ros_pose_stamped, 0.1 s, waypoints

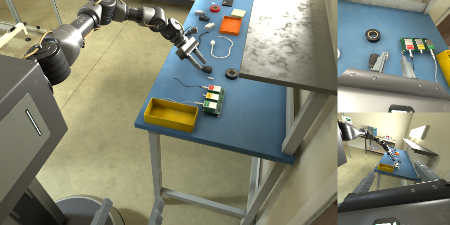R 460 -61 1150, -5 100 -7, 90 8 43, 110. L 449 739 884, 77 -21 -60, -26 -97 0, 40. Camera 590 -243 1654, -19 64 -75, 96 29 0
right_pose: {position: {x: 0.4601, y: -0.0615, z: 1.1503}, orientation: {x: -0.372, y: -0.630, z: -0.567, w: 0.378}}
right_gripper: {position: 0.1100}
left_pose: {position: {x: 0.4490, y: 0.7386, z: 0.8837}, orientation: {x: 0.887, y: -0.116, z: 0.443, w: 0.059}}
left_gripper: {position: 0.0402}

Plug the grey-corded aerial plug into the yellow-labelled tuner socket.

right_pose: {position: {x: 0.4597, y: -0.0619, z: 1.1506}, orientation: {x: -0.371, y: -0.630, z: -0.567, w: 0.378}}
left_pose: {position: {x: 0.4576, y: 0.7557, z: 0.8619}, orientation: {x: 0.888, y: -0.113, z: 0.442, w: 0.058}}
